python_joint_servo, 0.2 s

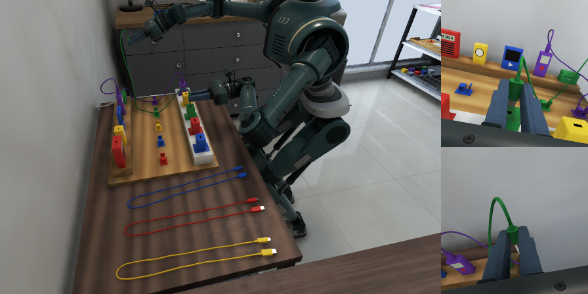R joints 88 34 -83 94 33 -58 -115, 669 -104 243, 89 15 -42, 17 -99 0, 11. L joints 52 36 -95 131 -37 -106 -89, 443 130 115, 98 17 -6, 17 -99 0, 15. Torso joints 290. Base. Camera 417 1060 614, -6 -78 -62, -100 8 0
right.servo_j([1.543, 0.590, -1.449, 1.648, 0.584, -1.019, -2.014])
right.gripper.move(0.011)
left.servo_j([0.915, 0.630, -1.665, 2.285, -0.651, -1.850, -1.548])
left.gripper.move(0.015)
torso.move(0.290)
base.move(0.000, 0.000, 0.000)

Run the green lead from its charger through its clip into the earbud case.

right.gripper.move(0.000)
left.servo_j([0.912, 0.630, -1.668, 2.281, -0.654, -1.847, -1.544])
left.gripper.move(0.000)
